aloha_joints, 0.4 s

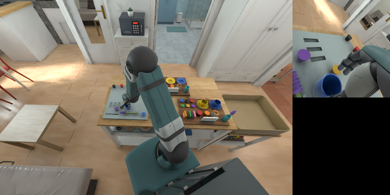R joints -8 37 127 -22 0, 538 82 897, 2 0 -100, 99 14 2, 59, tips 15 10 125, 21 84 126, 4 84 125. Torso joints 700. Base. Head -24 53. Camera 8 143 1644, 55 -24 -80, -40 -91 0
[-0.139, 0.643, 2.221, -0.391, 0.003, 0.62, 0.015, 0.010, 0.125, 0.021, 0.084, 0.126, 0.004, 0.084, 0.125, 0.700, 0.000, 0.000, 0.000, -0.416, 0.920]

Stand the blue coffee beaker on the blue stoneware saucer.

[-0.140, 0.726, 2.197, -0.449, 0.004, 0.62, 0.015, 0.010, 0.125, 0.021, 0.084, 0.126, 0.004, 0.085, 0.125, 0.700, 0.000, 0.000, 0.000, -0.416, 0.920]
